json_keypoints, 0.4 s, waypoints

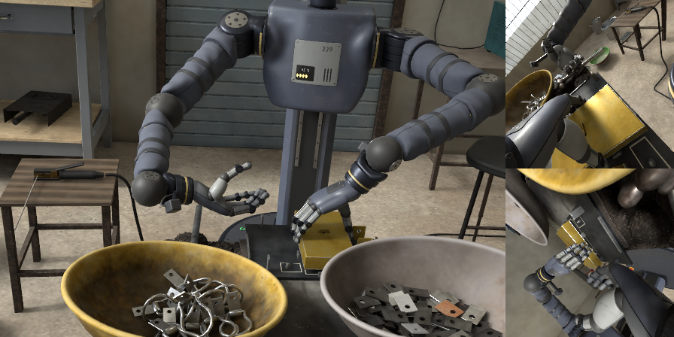R 553 -95 758, -43 76 48, -10 49 -86, 62, tips 15 8 124, 21 86 126, 4 85 125, -12 85 122, -28 91 109. L 561 63 657, 2 3 -100, -14 99 2, 96, tips 14 12 123, 20 -108 122, 4 -105 126, -13 -104 122, -28 -105 101. Base. Camera 1660 26 1296, -90 -10 -42, -14 99 6
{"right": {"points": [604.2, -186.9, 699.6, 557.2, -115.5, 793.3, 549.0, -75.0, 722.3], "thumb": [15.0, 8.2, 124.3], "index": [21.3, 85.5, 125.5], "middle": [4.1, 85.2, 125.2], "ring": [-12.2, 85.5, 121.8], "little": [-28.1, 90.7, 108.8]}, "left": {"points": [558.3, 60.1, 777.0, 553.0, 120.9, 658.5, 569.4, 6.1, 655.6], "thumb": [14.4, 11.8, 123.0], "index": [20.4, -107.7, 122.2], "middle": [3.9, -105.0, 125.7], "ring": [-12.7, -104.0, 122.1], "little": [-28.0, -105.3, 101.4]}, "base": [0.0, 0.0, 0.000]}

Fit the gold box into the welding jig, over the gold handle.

{"right": {"points": [640.0, -183.2, 733.4, 551.3, -116.9, 795.2, 565.1, -81.4, 722.4], "thumb": [15.0, 8.1, 124.8], "middle": [3.9, 84.8, 125.0], "little": [-27.3, 90.0, 109.1]}, "left": {"points": [559.6, 60.4, 768.3, 555.0, 117.4, 649.7, 570.2, 10.3, 647.0], "thumb": [13.5, -22.6, 127.0], "index": [20.2, -93.0, 126.3], "middle": [4.5, -91.4, 126.5], "ring": [-12.0, -94.5, 123.9]}, "base": [-0.1, 0.0, 0.000]}
